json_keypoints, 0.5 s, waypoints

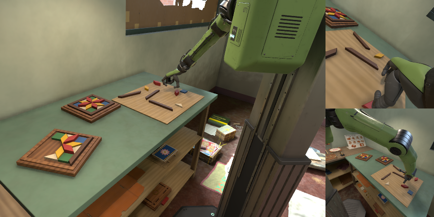R 190 -665 50, 0 7 -100, 84 -53 -4, 30, tips 16 16 107, 16 77 108, 6 44 75, -10 40 66. Base. Camera 405 605 572, -12 -88 -47, -99 9 9
{"arm": {"points": [190.6, -673.1, 169.8, 169.0, -651.8, 51.0, 211.1, -678.4, 49.1], "thumb": [15.6, 15.8, 107.2], "index": [16.0, 77.4, 107.6], "middle": [6.1, 43.7, 74.5], "ring": [-9.8, 40.2, 66.4]}, "base": [0.0, 0.0, 0.000]}

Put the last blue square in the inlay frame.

{"arm": {"points": [96.9, -711.5, 170.2, 71.6, -686.5, 52.9, 112.9, -714.4, 48.7], "thumb": [15.3, 15.3, 107.8], "middle": [6.1, 43.7, 74.6], "ring": [-9.8, 40.9, 65.9]}}
